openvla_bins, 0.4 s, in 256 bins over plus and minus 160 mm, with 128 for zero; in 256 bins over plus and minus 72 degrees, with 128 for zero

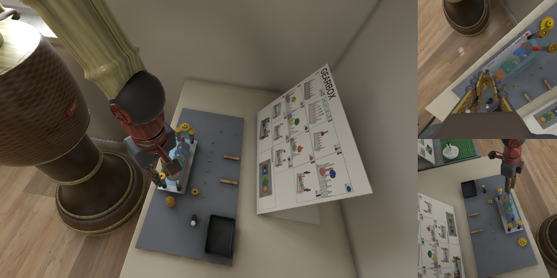R -129 94 526, -7 57 82, 73 -53 43, 20. Base. Camera 606, 6 -57 -82

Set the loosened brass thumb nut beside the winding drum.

127 125 112 125 149 157 27 128 128 128
